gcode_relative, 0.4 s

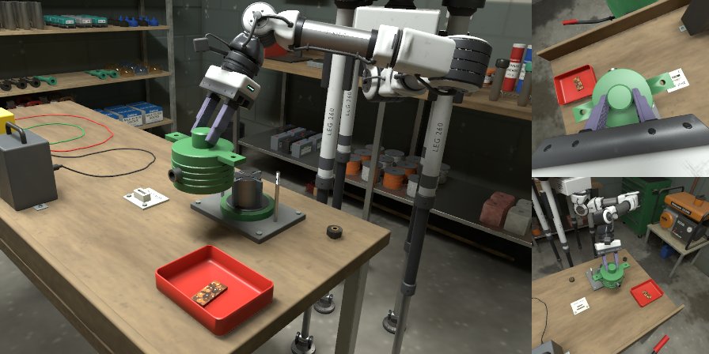R 736 -265 205, 47 -28 -84, -50 -87 1, 41. Base. Camera 1417 101 455, -86 -31 -40, -36 93 5

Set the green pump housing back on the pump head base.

G91 G1 X-73.5 Y37.2 Z14.4 A0.0 B0.0 C0.0 S26.1
